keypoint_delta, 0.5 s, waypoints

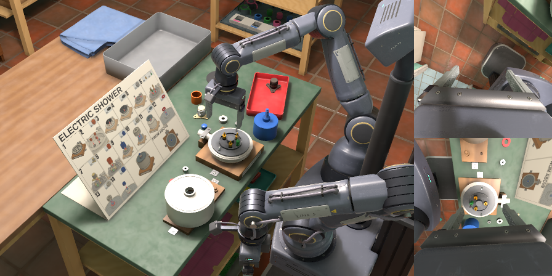R 51 1102 1184, -1 100 0, -89 -1 45, 90. L 104 1165 721, 0 100 0, 14 0 99, 110. Base. Camera 1277, 0 71 71, 100 0 0

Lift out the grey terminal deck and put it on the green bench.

R523566511494499489507500510 L500500500 B500500500
